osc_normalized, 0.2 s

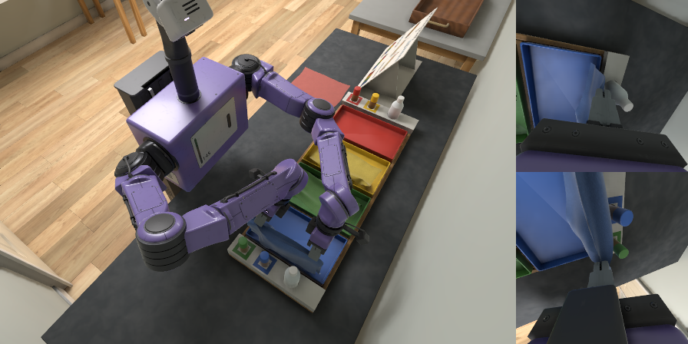R 367 -117 959, -23 -31 -92, 6 -95 30, 2. L 552 -119 959, 0 -30 -95, -1 -95 30, 2. Base. Camera 600 -436 1800, -33 45 -83, 83 56 -3

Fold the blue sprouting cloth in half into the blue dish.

[0.000, 0.000, 0.000, 0.000, 0.000, 0.000, 1.00, 0.000, 0.000, 0.000, 0.000, 0.000, 0.000, 1.00, 0.000, 0.000, 0.000]
